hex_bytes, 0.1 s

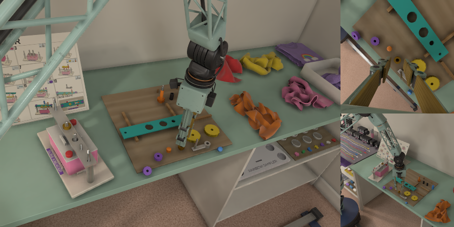R 152 701 685, -1 100 -1, 39 1 92, 40. Base. Camera 780, 10 66 75, 99 -14 0

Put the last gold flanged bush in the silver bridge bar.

8058047FD800800800C57800800800
